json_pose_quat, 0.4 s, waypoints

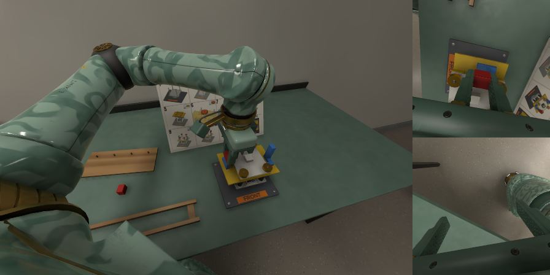R 386 -351 198, 1 0 -100, -100 5 -1, 110. L 412 92 143, 0 0 -100, 74 67 0, 24. Base. Head 29 46. Camera 183 38 447, 61 33 -72, 48 -88 0
{"right": {"position": [0.386, -0.351, 0.198], "rotation": [0.003, -0.690, 0.724, -0.002], "gripper": 0.110}, "left": {"position": [0.412, 0.092, 0.143], "rotation": [0.001, 0.406, 0.914, 0.002], "gripper": 0.024}, "base": [0.000, 0.000, 0.000], "head": [0.499, 0.799]}

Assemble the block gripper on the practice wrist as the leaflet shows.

{"right": {"position": [0.387, -0.350, 0.198]}, "left": {"position": [0.412, 0.092, 0.147], "rotation": [-0.004, 0.406, 0.914, 0.001], "gripper": 0.000}, "head": [0.498, 0.800]}
